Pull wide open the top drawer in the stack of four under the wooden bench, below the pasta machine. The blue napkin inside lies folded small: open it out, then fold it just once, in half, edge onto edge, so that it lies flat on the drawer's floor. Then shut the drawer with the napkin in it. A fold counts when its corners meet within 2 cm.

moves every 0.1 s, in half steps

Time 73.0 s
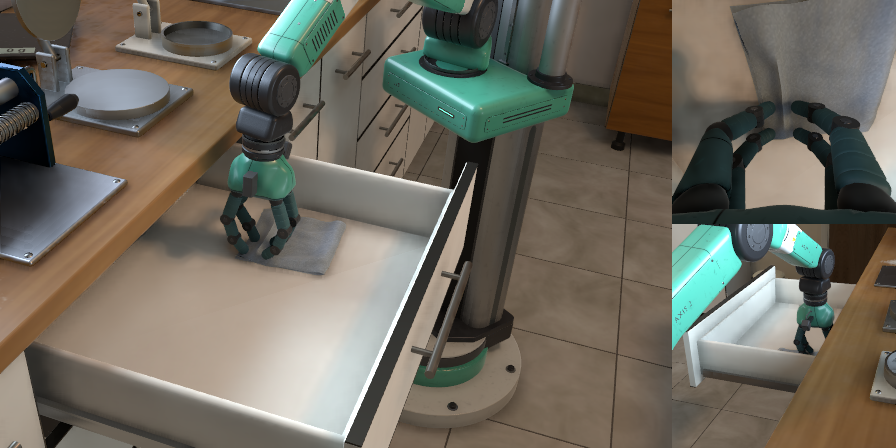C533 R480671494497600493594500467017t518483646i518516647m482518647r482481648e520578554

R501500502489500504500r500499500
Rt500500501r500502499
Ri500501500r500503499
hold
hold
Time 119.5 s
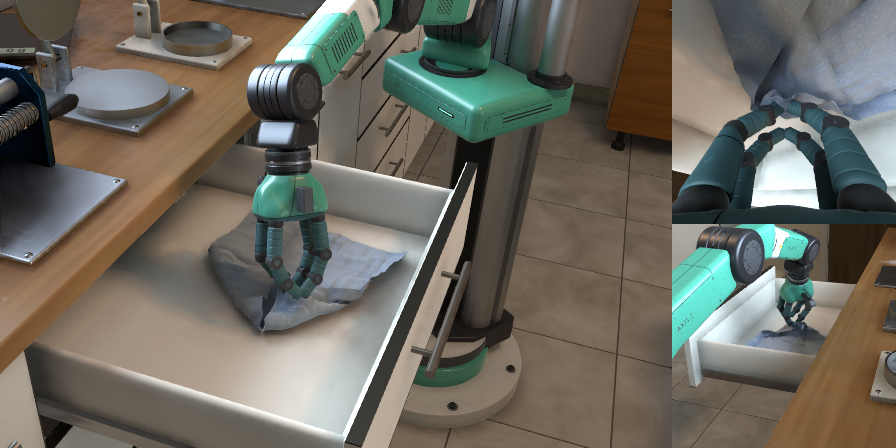C533 R495661455505593463588514546000t519495648i518509648m482506648r482494648e526590545

R533490453501512542500t500508496i500488495m500490495
R534504448497512537500i500489496m500491496
R532514451494510530500
R527518459492506518500
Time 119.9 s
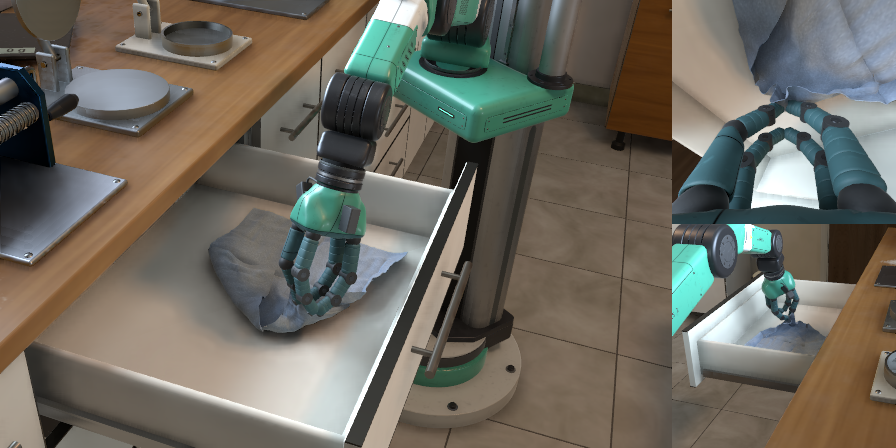C533 R500661446479590463585536539000t518494648i518509648m482506648r482494648e538590540

R520516469491504510500t500508497
R511510483
hold
R499500498
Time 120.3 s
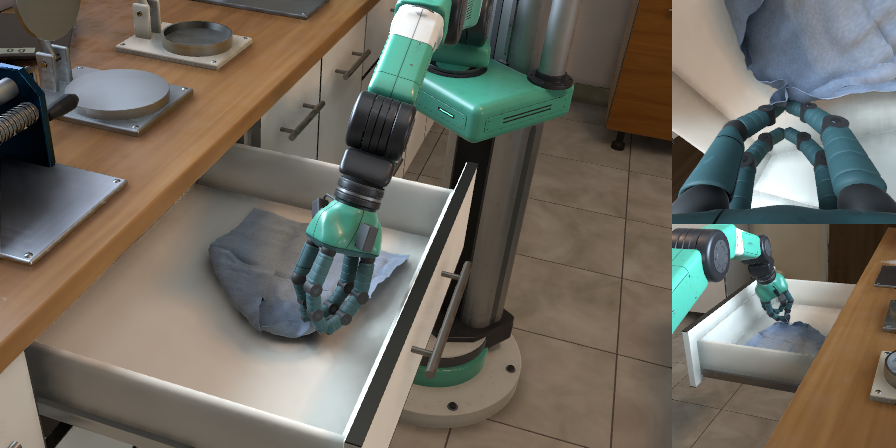C533 R503663441475588460584541536000t518494648i518509648m482506648r482494648e541593538

hold
R500500500
hold
hold
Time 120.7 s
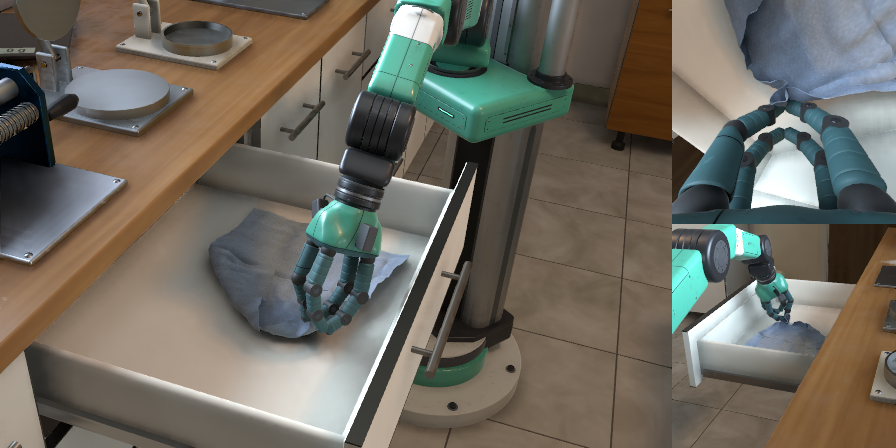C533 R503663441475588459584541536000t518494648i518509648m482506648r482494648e541593538

Rt500507496i500490496r500509496
Rt500503497i500494497m500496497r500504497
Rt500496498i500501498m500504498r500496498
Rt500492499i500506499m500508499r500491499
Rt500492499i500507499
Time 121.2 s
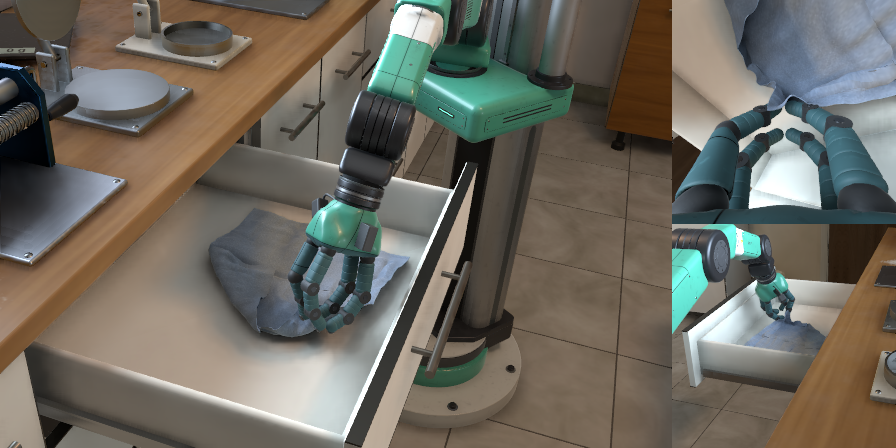C533 R503663441475588459584541536006t518489647i518511647m482511646r482490646e541593538

Rm500506500
Rt500498500
Ri500501500
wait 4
R500496500498500501500
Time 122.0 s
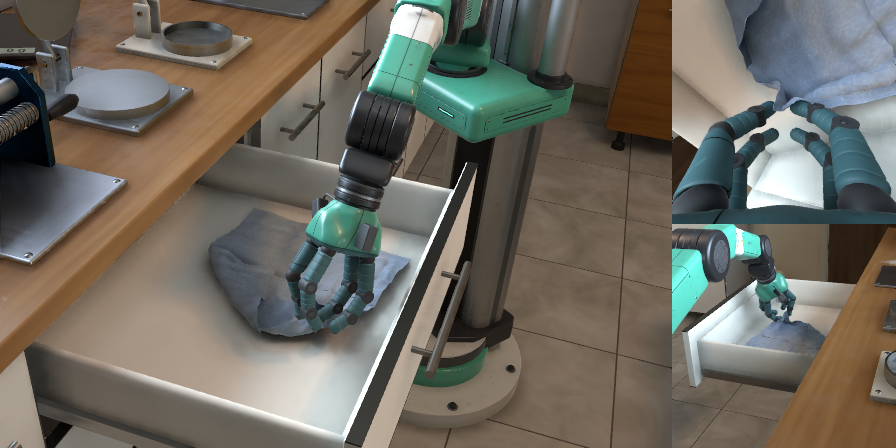C533 R503663441475588459584541536014t518485647i518515646m482515646r482485647e541593538

R502478495496506500500
R505460490492512501500
R506452487489514500500
R505458492492512501500
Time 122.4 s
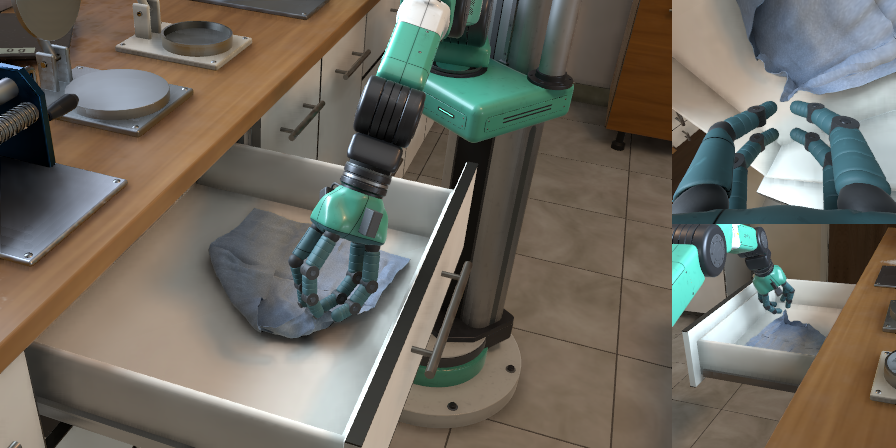C533 R504655440472585457586543528014t518485647i518515646m482515646r482485647e542590538

R504474494494508500500
R503490497
hold
hold
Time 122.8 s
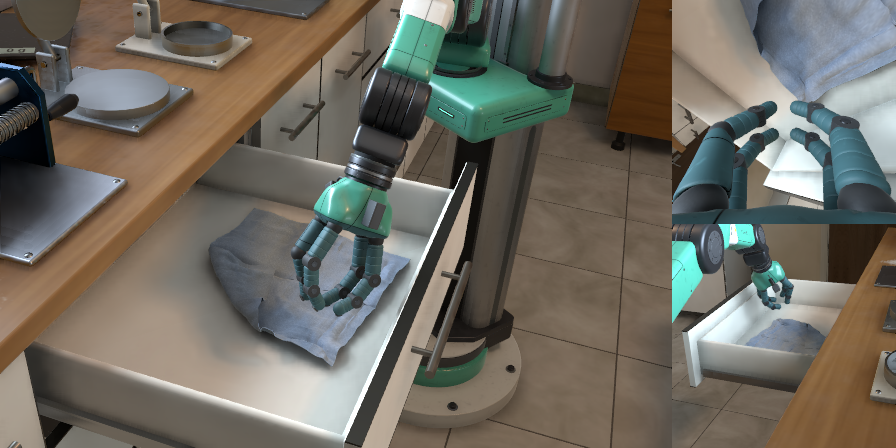C533 R504653439470585456587543525014t518485647i518515646m482515646r482485647e543588539

hold
hold
R492500514500512496500
R483502528500526489500
R471502548500544483500
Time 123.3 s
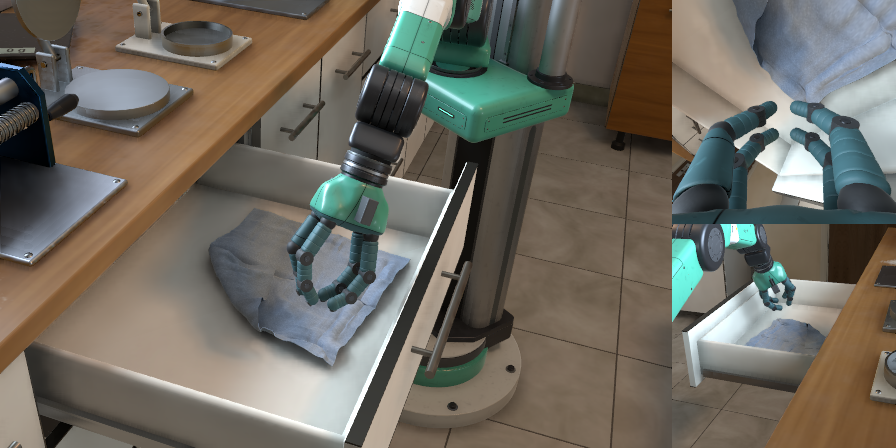C533 R502653443469586459591539515014t518485647i518515646m482515646r482485647e542587539

R466502561498556479500
R460502567499564475500
R457504570499566475500
R457508570498566473500
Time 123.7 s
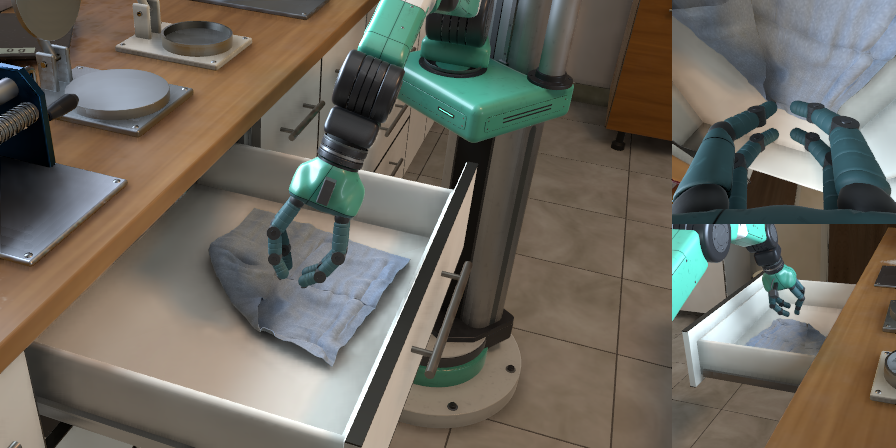C533 R494654456469591471594524475014t518485647i518515646m482515646r482485647e539582543

R456508569499566475500
R455510567498566473500
R454514563501566474500
R455516560499564475500
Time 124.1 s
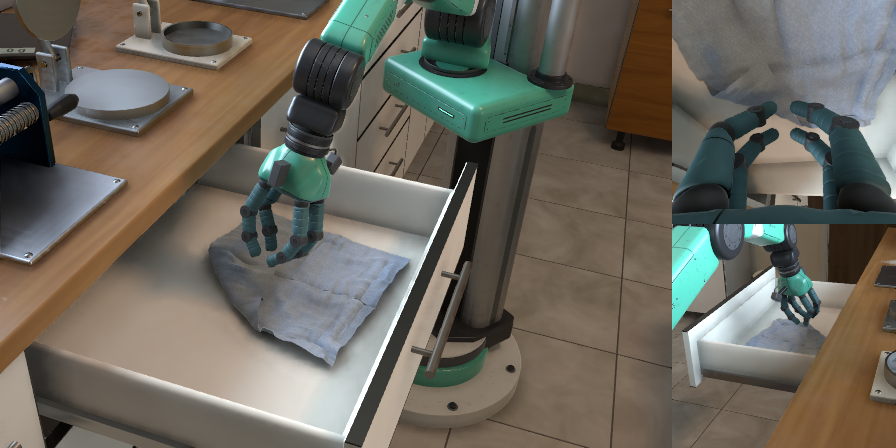C533 R485656469475595483576508436014t518485647i518515646m482515646r482485647e532580547

R459516555500560477500
R468514545499546481500
R477508530499532487500
R489504515500516494500
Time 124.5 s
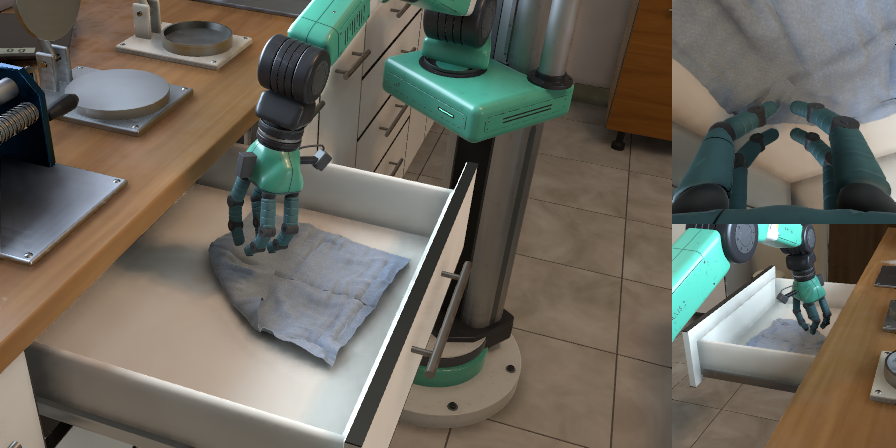C533 R480659477482598488555500417014t518485647i518515646m482515646r482485647e526580549

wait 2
R500500500
hold
R499510498499496503500
R497526493498490505500
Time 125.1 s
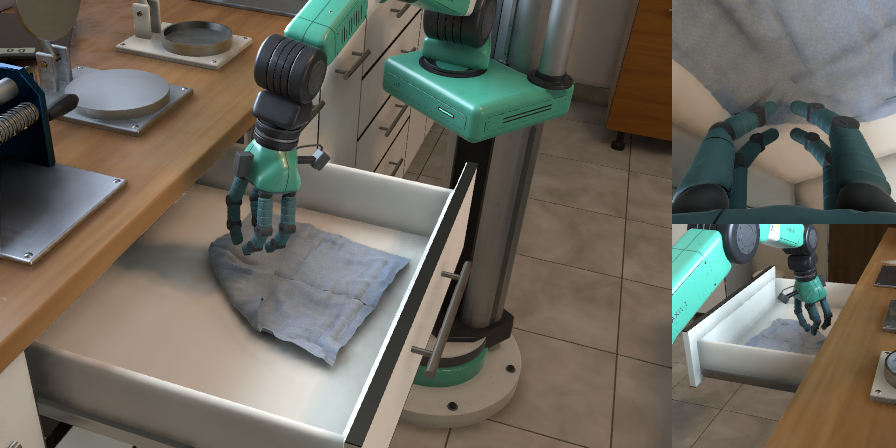C533 R479659477482598488555500416014t518485647i518515646m482515646r482485647e526581549

R496542489496484506500
R495552487494484507500
R496546491494486507500
R498536494
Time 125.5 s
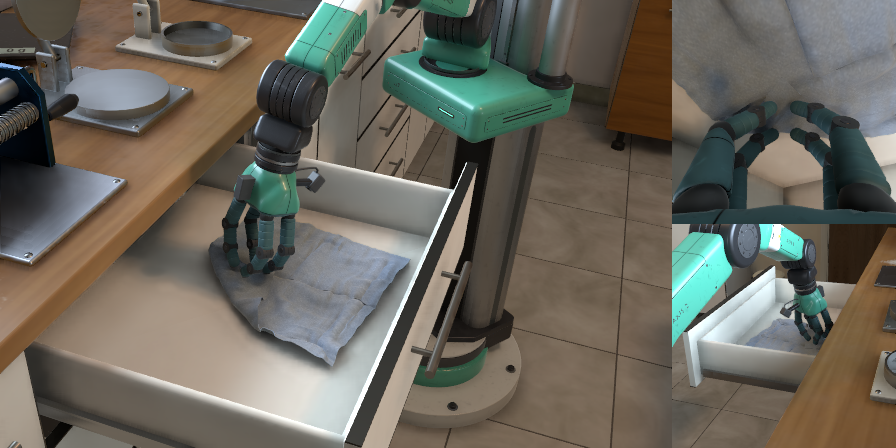C533 R478668475479596483563500422014t518485647i518515646m482515646r482485647e525583548

R499522498
hold
hold
hold
R500502500t500505500i500496500m500496500r500506500
